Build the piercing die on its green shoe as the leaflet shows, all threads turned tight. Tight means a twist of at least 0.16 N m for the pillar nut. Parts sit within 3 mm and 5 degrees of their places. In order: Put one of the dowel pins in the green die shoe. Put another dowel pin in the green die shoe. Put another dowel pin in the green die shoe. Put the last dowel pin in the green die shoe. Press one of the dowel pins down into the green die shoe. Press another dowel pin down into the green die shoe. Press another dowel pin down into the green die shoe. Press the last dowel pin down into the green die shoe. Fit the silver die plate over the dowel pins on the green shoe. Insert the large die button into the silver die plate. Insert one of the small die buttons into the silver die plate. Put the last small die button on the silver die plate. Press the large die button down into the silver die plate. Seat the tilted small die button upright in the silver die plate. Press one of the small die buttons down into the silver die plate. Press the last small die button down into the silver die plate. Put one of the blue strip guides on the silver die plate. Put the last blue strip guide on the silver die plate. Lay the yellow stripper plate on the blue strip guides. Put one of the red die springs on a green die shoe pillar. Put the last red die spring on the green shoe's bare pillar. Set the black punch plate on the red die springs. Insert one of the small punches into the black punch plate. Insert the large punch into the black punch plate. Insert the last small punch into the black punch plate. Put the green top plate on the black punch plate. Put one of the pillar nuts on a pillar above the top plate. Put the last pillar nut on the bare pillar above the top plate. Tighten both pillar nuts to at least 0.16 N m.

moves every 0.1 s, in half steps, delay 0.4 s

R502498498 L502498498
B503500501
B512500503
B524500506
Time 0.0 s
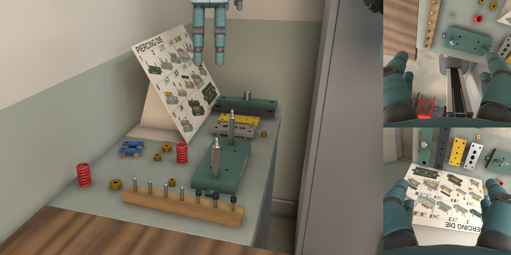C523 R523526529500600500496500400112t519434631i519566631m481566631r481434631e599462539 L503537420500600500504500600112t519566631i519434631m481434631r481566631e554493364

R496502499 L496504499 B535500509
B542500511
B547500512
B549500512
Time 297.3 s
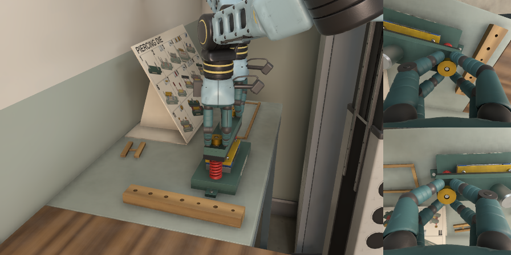C523 R520584466500600500465500406006t519489631i519511631m481512631r481487631e507499535 L508584425500600500492500400007t519511631i519489631m481488631r481512631e539505360

R504496501500648502500m500491496 L502498502500652502500t499495498i500510495m500509496
R504496499500648502500r500508497 L502498502500652502500t499496498i500509496m500507497r500491496
R504498499498646500500t500504499i500492497m500491496 L502498502500654502500t500498499i500507497m500505498r500493497e490486504
R504498499498646500500t500504499 L502498502500654500500t500499500i500505498m500504499r500495498
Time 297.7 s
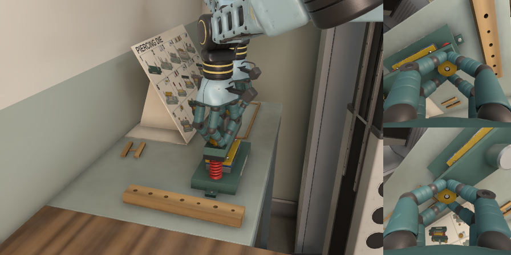C523 R519584466501600500410501456000t519492628i519506628m481507629r481493628e508503537 L508584425500600500423500436000t519506629i519493630m481494629r481507630e538503360

R504498499498646500500m500490496r500508496 L502498502500654500500i500504498m500503499r500496499
R504498499500648500500t499504498i500491496r500508496 L502498502500652500500t499500500i500504499m500503499r500497499e489486506
R504498499500648500500 L502498502500652502500i500503499m500502499r500497499
R504498499500648500500m500489495r500509496 L502498502500654502500t499501500i500502499m500501500r500498499
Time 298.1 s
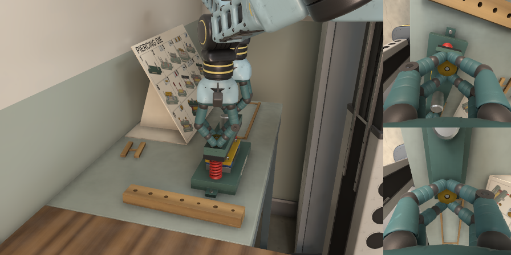C523 R520584466500600501404500528000t519494628i519505628m481507629r481494629e510508539 L508584425500600500400500506000t519506629i519493630m481494629r481507630e537502360

R504498501500646500500t500504499 L502498502500654502500m500501500e490482504
R504498499500646500500 L502498502500654500500i500501500m500500501r500499500
R504498499500646500500 L502498502500652500500t500501501
R504498499500648500500 L502498502500652500500r500499500
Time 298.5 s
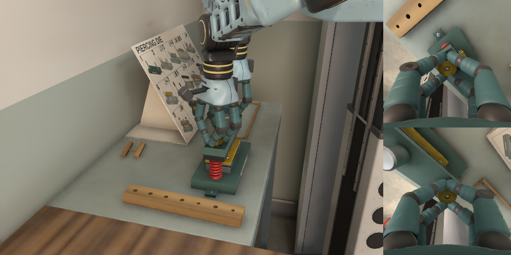C523 R520584466500600500467500594000t519495628i519505629m481507629r481494629e512514541 L508584425500600500450500587000t519507630i519492630m481493630r481508630e535499361

R504498499500648500500t499503499i500493497m500492497r500507497 L502498500500652500500e489484508
R504498499500648500500t499502499i500495498m500494498r500505498 L502500500500654500500
R502498500500646500500t499501500i500496499m500495499r500504499 L502500502500654500500
R502498500500646500500t499500500i500498499m500497499r500502499 L502500502500654500500
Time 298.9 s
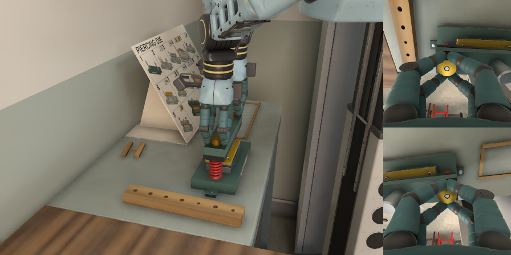C523 R520584466500600500548500588000t519495629i519505629m481506629r481495629e515521542 L508584425500600500535500594000t519508630i519491631m481493631r481508630e534496361

R502498500500646500500i500499500m500498500r500501500 L502498502500654500500e487480508
R502498500500648500500t499500500i500501500m500499499r500501500 L502500502500652500500r500499500
R502498500500648500500t500499501m500500499r500501500 L502498502500652500500m500499500
R502498500500640500500r500500499 L502498502500644500500
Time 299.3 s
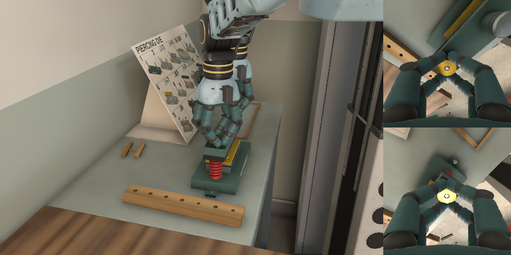C523 R520584466500600500597500523000t519494629i519505629m481506630r481494629e519527542 L508584425500600500594500533001t519508631i519491631m481493631r481508631e532494362

R502500502500600500500i500501500m500501500r500499500 L502498502500606500500
R502500502500554502500i500501501
R502500502500520502500t499500500
hold
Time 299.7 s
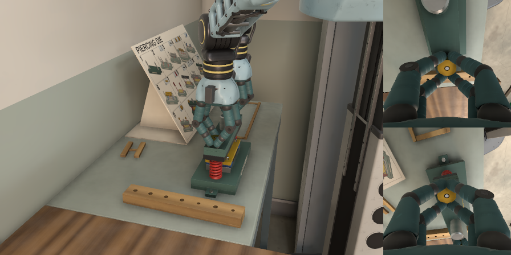C523 R520584466500600500582500443000t519493630i519506629m481507630r481493630e524534542 L508584425500600500586500449001t519508631i519491631m481493631r481509631e531491363

Ri500501500
hold
R502500502500498500500t500499500m500501500r500499500 L502500502500498500500t500501500i500500499m500499500r500500499
R502500502500494500500t500497500i500504501m500504501r500497501 L502500502500494500500t500503500i500497500m500496500r500503500
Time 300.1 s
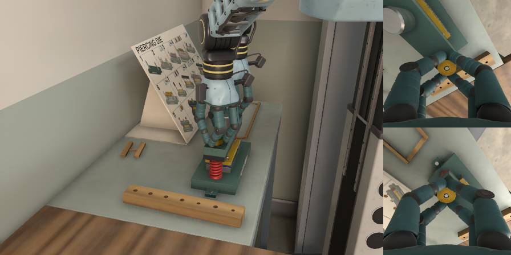C523 R520584466500600500550500413000t519492631i519507630m481508630r481492630e528538541 L508584425500600500554500416001t519508631i519491631m481492631r481508631e530490364

R502498502500468500500t500494500i500507501m500506501r500494501 L502498502500468500500t499506500i500495500m500493500r500506500
R502498502500424500500t499494500i500507501m500506501r500493501 L502498502500422500500t499506500i500494500r500506500e502506500
R503498504500384500500 L502498502500382500500t500505500i500495500m500494500r500505500
R502498502500362500500r500496500 L502500502500358500500t500502500i500498500m500497500
R500500502500356500500r500499500 L502500502500350500500r500501500
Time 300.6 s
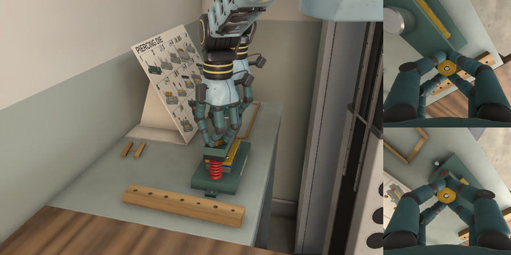C523 R520584466500600500550500413002t519490631i519508630m481509630r481491630e528538541 L508584425500600500555500417003t519509631i519490631m481492630r481509631e530490364

R500500502500354500500m500501500 L502500502500346500500e507514495
R500500502500354500500 L502498502498346500500
R502498502500352500500 L502498502500346500500
R502498502500352500500 L502498502500348500500
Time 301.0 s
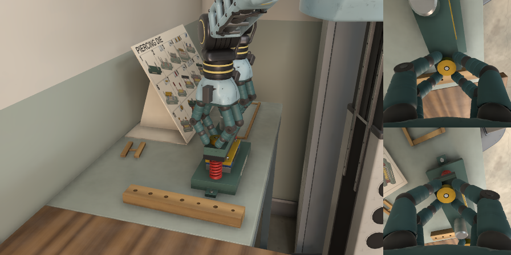C523 R520584466500600500582500442014t518485631i519515631m481514631r481485631e523533542 L508584425501600500585500448015t519516631i519485631m481485631r481515631e531492363

R502498502500352500500 L502498502500348500500
R502498502500354498500 L502498502498348500500e506514497
R502498502500354498500 L502498502498346500500
R502498502500354500500 L502500502498346500500
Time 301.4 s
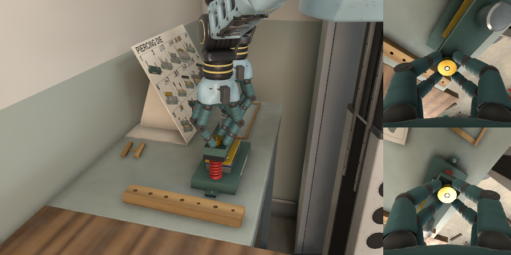C523 R520584466500600500595500532015t518484631i519515631m481515631r481484631e518526542 L508584425500600500591499542015t518516631i519485631m481484631r481515631e532494362

R502498502500352500500 L503500504500346502500e506510497
R502498502500352500500 L502500502500348502500
R502500502500352500500 L502498502500348500500
R501500504500354500500 L502498502500348500500
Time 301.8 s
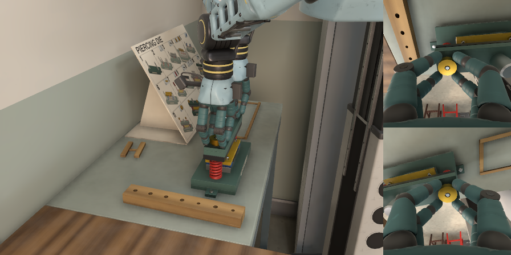C523 R520584466500600500539500592015t518484631i519515631m481515631r481484631e514519541 L508584425501600500526500597015t518516631i519485631m481484631r481515631e534497361

R501500504500354500500e489472496 L502498502500346500500
R500498502500354500500 L502500502500346500500e504510499
R502498502500352498500 L502498502500346500500
R502498502500352498500 L502498502500348500500
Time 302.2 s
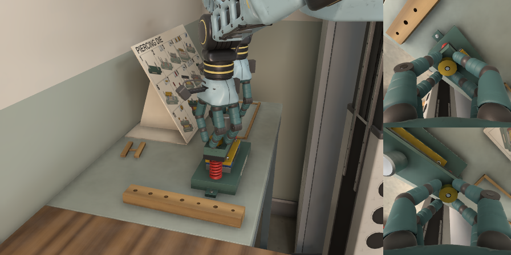C523 R520584466500600500457499590015t518484631i519516631m481515631r481484631e511512540 L508584425500600500442500582015t518516631i519485631m481484631r481515631e535499361

R502500502500352498500 L502498502500348500500
R502500502500354500500 L502500502500348500500
R502498502500354500500 L502500502500348500500e502510502
R502498502500354500500 L500500502500346500500
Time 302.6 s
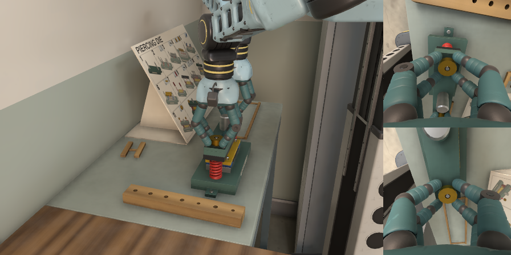C523 R520584466500600500404500528015t518484631i519516631m481515631r481484631e509507538 L508584425500600500400500508015t518516631i519485631m481484631r481515631e537501360

R502498502500352500500 L501498504500346500500
R500498502500378500500 L503498504500372500500
R502500502500422500500 L502498502500420500500
hold
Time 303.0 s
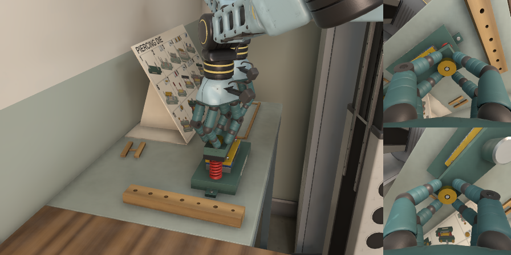C523 R520584466500600500415500447015t518484631i519516631m481515631r481484631e508502536 L508584425500600500430500429015t518516631i519485631m481484631r481515631e538504360

hold
hold
hold
R502498502500504500500t500504500i500495500m500495500r500505500 L503500504500504500500t500496500i500505500m500504500r500495500
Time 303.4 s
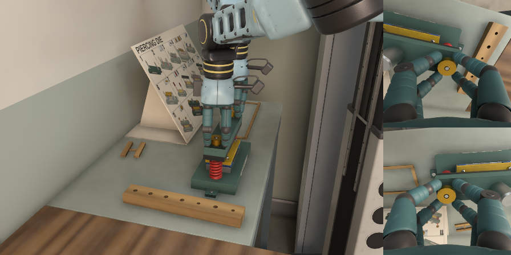C523 R520584466500600500471500404015t518484631i519516631m481515631r481484631e507498535 L508584425500600500497500400015t518516631i519485631m481484631r481515631e539505360

R502498502500516500500 L503500504500516500500
R502498502500554500500t500504500i500495500m500495500r500501500 L502500502500556500500t500496500m500504500
R502500502500596500500i500496498m500496498r500505498 L502498502500600500500t500499500m500501500r500499500
R502500502498628500500t500505498i500492496m500491496r500510496 L502498502500634500500t500496498i500507497m500506498r500494497e490484502
R502500502498642500500t500508497i500487494m500487494r500515494 L502498502500648500500t500493497i500512495m500511496r500488495
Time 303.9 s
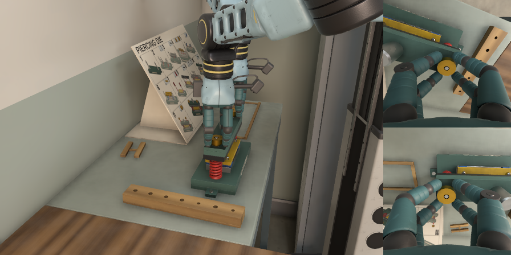C523 R520584466500600500475500403013t518485631i519515631m481515631r481485631e507498534 L508584425500600500501500400013t518515631i519486631m481485631r481514631e539505360

R503500504498646500500t500508496m500486494r500515494 L502498502498652500500t500491496i500514493m500514494r500486493
R504498501500648500500i500490496 L502498502498652500500t500493497i500513494m500512495r500486494
R504498501500648500500t500506498i500491496m500489495r500511495 L502496502500652500500
R504498499500648500500 L502496502500652500500m500508496r500490496e490486504
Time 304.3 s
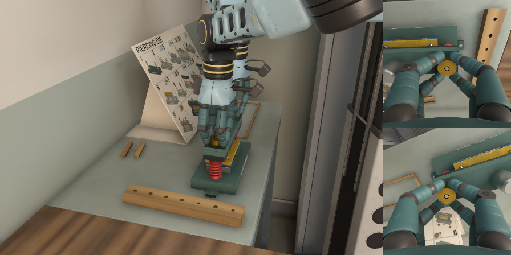C523 R520584466500600501436500423003t518489631i519509630m481510631r481488631e508500535 L508584425500600500458500409005t519511630i519490631m481489630r481511631e538505360

R504498501500648500500 L502496502500654500500
R504498501500648500500i500490496m500488495r500511495 L502496502500654502500
R504498501500648500500i500491496m500489495r500510495 L502496502500654502500e490482504
R504496499500646502500t500504498i500493497m500491496r500508496 L502496502500652500500
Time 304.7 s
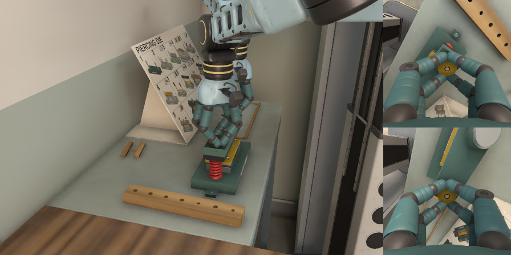C523 R519584466500600500400500496000t518493629i519505629m481507629r481493629e509505538 L508584425500600500403500474000t519507629i519494629m481493629r481506629e537503360

R504498501500646500500t500503499i500495498m500494498r500505498 L502496502500652500500
R504498501500646500500t500502500i500497499m500496499r500503499 L502496502500652500500
R504498501500648500500t500501500i500498499m500497499r500502499 L502496502500654500500
R504498501500648500500t500501500i500499500m500498499r500501499e521544507 L502496502500654500500e489482506
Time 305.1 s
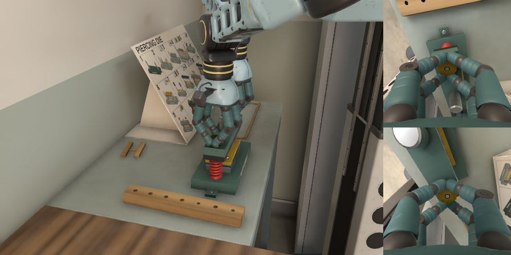C523 R520584466501600500431500572000t519493630i519505629m481506629r481494629e510510540 L508584425500600500418500558000t519507629i519494629m481493629r481506629e536500360

R504498501500648500500i500499500m500499500r500501500 L502496502500654500500
R504498501500648500500t499500500i500500501r500501500 L502496502500654500500
R504498499500648500500m500499500r500500501 L502496502500654500500
R504498499500648500500 L502496502500654500500e489480506
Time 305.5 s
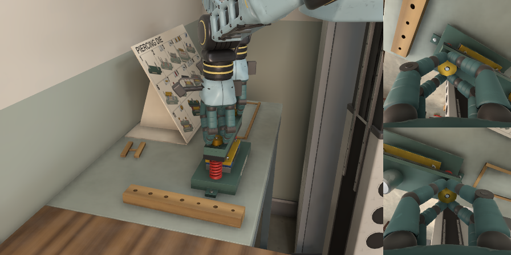C523 R520584466500600500507500600000t519493630i519506630m481507630r481494630e513516541 L508584425500600500491500600000t519507629i519494629m481493629r481506629e535498361

R504500499500646500500i500501500m500500499 L502496502500652500500
R504500499500646500500t500500499 L502496502500652500500
R504500499500646500500t500501500 L502496502500652500500
R502498500500648500500r500500499 L502496502500654500500e489478506
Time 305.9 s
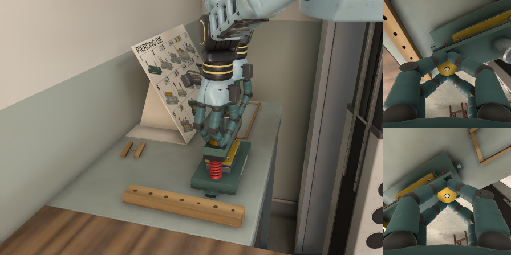C523 R520584466500600500579500561000t519492631i519507631m481508631r481493631e516523542 L508585425500600500571500570000t519507629i519494629m481493629r481506629e533496362

R502498500500648500500t500501500 L502496502500654500500
R502500502500640500500 L504496501500646500500
R502500502500600500500 L502496502500604500500
R502500502500556502500 L504496501500558500500
